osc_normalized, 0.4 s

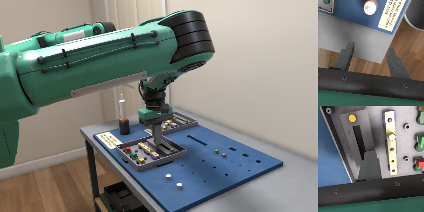R 554 -13 54, 1 0 -100, -100 -3 -1, 0. L 495 269 222, 0 -1 -100, -99 -17 0, 60. Base. Camera 156 -785 438, 45 85 -28, 87 -48 -5

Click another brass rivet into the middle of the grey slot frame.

[0.003, 0.001, 0.025, 0.000, 0.000, 0.000, 0.99, 0.002, -0.001, -0.001, 0.000, 0.000, 0.000, -0.09, 0.000, 0.000, 0.000]
